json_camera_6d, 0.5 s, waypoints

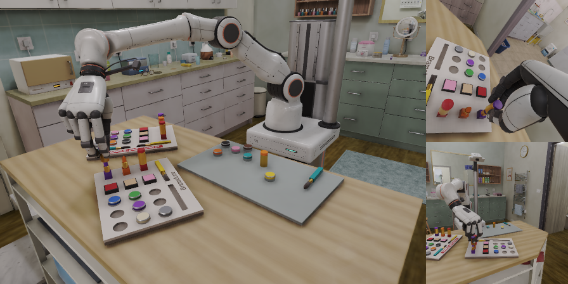R -298 18 765, 3 92 39, 2 39 -92, 10, tips 22 51 176, 33 83 178, 8 82 177, -14 62 79, -31 60 72. Base. Camera 421, -3 -91 -40
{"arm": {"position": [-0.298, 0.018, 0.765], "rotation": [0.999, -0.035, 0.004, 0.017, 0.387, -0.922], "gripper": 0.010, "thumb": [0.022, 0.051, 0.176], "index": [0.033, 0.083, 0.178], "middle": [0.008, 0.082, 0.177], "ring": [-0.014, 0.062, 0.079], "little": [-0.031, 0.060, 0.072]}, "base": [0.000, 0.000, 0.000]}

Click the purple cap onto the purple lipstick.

{"arm": {"position": [-0.298, 0.037, 0.773], "rotation": [0.999, -0.035, 0.003, 0.017, 0.388, -0.921], "gripper": 0.000, "thumb": [0.024, 0.074, 0.168], "index": [0.030, 0.067, 0.172], "middle": [0.008, 0.073, 0.173], "ring": [-0.015, 0.062, 0.078], "little": [-0.031, 0.060, 0.072]}, "base": [0.000, 0.000, 0.000]}
